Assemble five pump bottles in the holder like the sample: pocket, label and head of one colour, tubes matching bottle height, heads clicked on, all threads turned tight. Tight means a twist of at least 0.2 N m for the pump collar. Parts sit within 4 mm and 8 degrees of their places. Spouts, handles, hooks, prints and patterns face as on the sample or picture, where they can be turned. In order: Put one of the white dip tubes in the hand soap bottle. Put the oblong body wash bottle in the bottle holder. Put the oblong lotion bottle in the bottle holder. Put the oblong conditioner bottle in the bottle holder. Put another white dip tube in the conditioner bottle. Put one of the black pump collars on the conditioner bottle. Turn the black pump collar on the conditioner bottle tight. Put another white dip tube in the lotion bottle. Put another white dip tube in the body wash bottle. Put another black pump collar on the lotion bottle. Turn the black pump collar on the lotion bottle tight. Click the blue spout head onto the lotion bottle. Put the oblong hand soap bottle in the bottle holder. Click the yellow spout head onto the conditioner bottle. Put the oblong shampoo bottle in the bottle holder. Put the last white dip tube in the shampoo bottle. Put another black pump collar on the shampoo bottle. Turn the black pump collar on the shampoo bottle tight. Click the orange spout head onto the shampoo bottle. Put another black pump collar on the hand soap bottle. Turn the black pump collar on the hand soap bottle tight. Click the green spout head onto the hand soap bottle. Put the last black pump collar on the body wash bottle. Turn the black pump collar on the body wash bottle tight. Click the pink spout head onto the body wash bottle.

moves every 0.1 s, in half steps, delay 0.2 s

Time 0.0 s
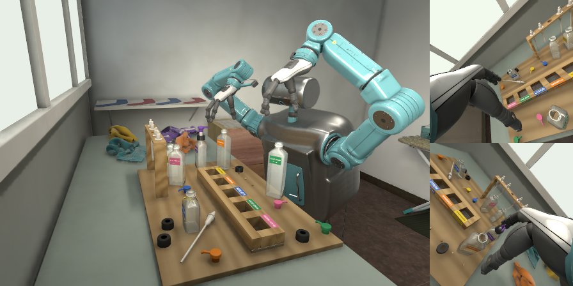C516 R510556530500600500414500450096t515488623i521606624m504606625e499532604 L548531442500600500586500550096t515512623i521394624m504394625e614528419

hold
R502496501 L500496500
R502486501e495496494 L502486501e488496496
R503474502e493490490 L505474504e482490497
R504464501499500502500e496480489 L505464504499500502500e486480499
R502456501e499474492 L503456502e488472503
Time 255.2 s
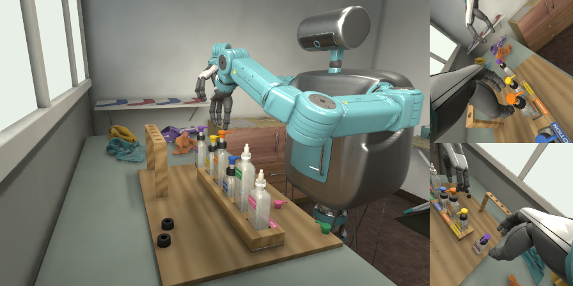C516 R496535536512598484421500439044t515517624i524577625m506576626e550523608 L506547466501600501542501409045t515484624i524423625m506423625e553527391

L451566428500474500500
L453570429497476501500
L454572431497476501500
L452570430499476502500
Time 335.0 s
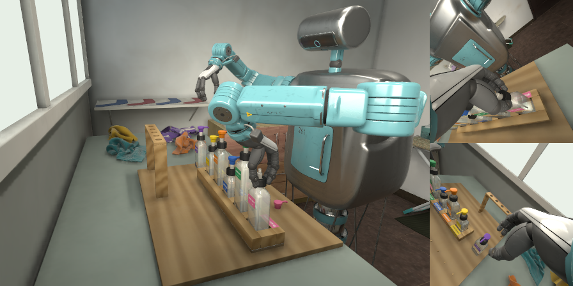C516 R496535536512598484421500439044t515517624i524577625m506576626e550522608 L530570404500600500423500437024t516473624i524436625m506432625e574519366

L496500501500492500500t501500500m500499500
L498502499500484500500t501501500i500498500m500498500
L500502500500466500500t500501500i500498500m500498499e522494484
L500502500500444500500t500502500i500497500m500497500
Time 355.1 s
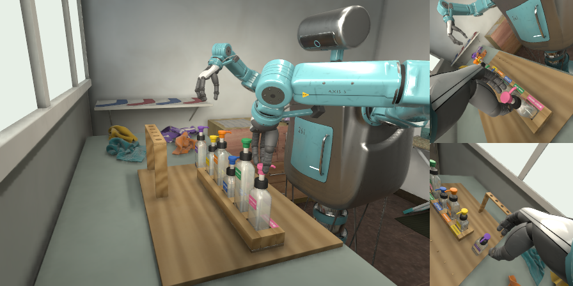C516 R496535536512598484421500439044t515517624i524577625m506576626e550522608 L530559404501600500511500401039t514480624i524426625m506426625e596509356

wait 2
L500496500
L500486500
L503474497500496500500
L508468488501482498500
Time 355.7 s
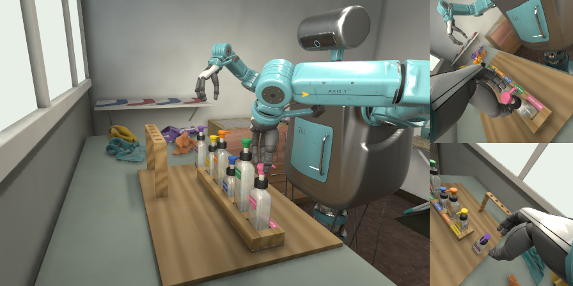C516 R496535536512598484421500439044t515517624i524577625m506576626e550522608 L530558404501600500511500401040t515481624i524426625m506426625e596509356

L516470478501470496500
L520476473501462496500
L522482474502462494500e553496489
L520484473502462494500
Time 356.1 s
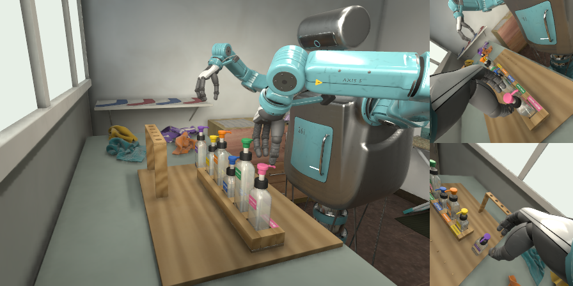C516 R496535536512598484421500439044t515517624i524577625m506576626e550522608 L533552401503600501526500403040t515481624i524426625m506426625e600507355

L520482473502462494500
L521484471502462494500
L521484471503462497500
L521484471503462497500
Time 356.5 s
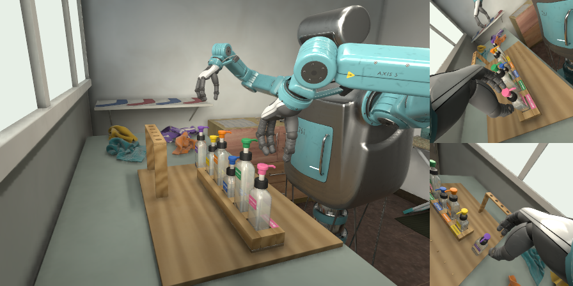C516 R496535536512598484421500439044t515517624i524577625m506576626e550522608 L537548395506600503552500414040t515481624i524426625m506426625e611508353

L522484474503462497500
L520484473504460495500
L521482471504462495500
L522482472503462497500
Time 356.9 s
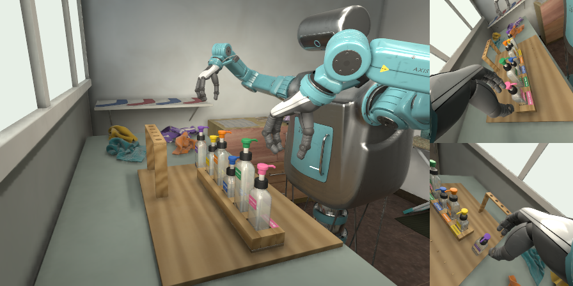C516 R496535536512598484421500439044t515517624i524577625m506576626e550522608 L542545389507599508573500432040t515481624i524426625m506426625e621511351

L522484474505462498500
L522484474505462498500
L521484471505462498500
L521484471504462499500
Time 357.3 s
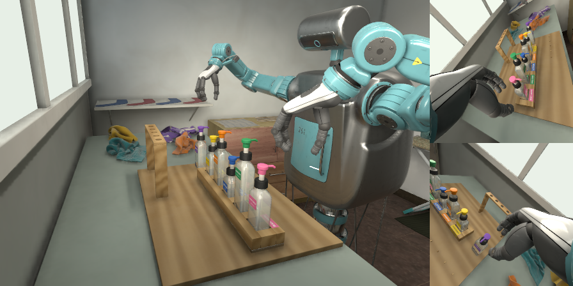C516 R496535536512598484421500439044t515517624i524577625m506576626e550522608 L546541384506599513589500455040t515481624i524426625m506426625e629515351

L522484472505462498500
L522484472505462498500
L522484474504462499500
L518486479503468499500
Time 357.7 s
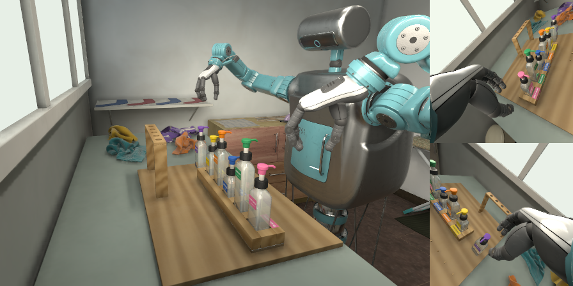C516 R496535536512598484421500439044t515517624i524577625m506576626e550522608 L551538378503598518598500482040t515481624i524426625m506426625e636520352

L513490486503478499500
L507494492502488501500
L501498496500496500500
hold
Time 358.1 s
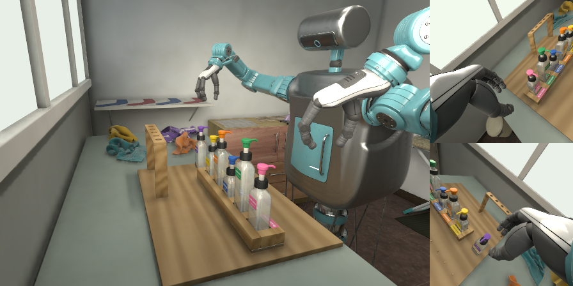C516 R496535536512598484421500439044t515517624i524577625m506576626e550522608 L554535374500598521600500502040t515481624i524426625m506426625e640523352

hold
hold
hold
hold
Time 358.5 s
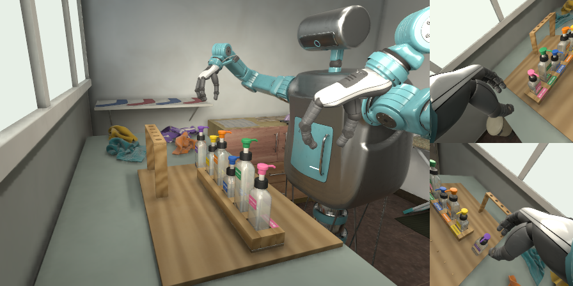C516 R496535536512598484421500439044t515517624i524577625m506576626e550522608 L554535374499598521600500503040t515481624i524426625m506426625e640524352

hold
hold
hold
hold
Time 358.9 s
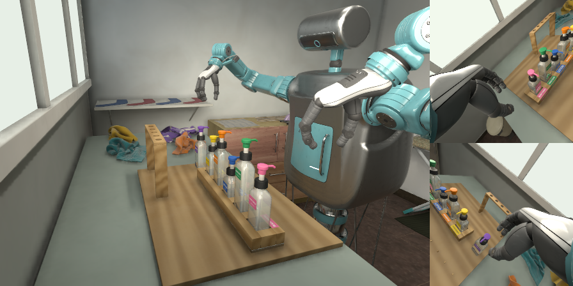C516 R496535536512598484421500439044t515517624i524577625m506576626e550522608 L554535374499598521600500503040t515481624i524426625m506426625e640524352

hold
hold
hold
hold
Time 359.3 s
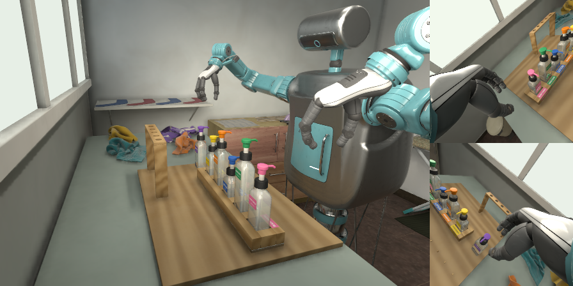C516 R496535536512598484421500439044t515517624i524577625m506576626e550522608 L554535374499598521600500503040t515481624i524426625m506426625e640524352

done
